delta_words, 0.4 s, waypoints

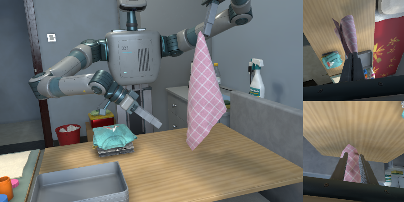R 2 325 1025, 73 67 15, -21 0 98, 32. L 204 1 1075, -29 93 -24, 27 -16 -95, 2. Base. Camera 478, -1 23 97, 100 5 0

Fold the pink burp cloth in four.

L right 0 open 2 B500500500
